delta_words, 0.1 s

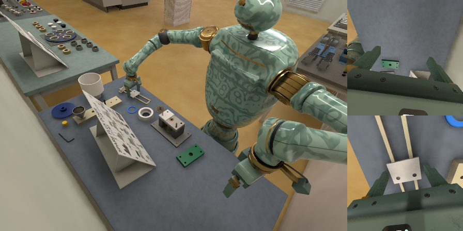R -226 770 928, 0 100 0, -56 0 -83, 83. L 231 463 190, 0 100 -1, -86 0 -51, 110. Base. Camera 792, 5 73 69, 100 -7 0

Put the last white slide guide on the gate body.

R right 1 close 40 L right 0 tipaway 0 B500500500
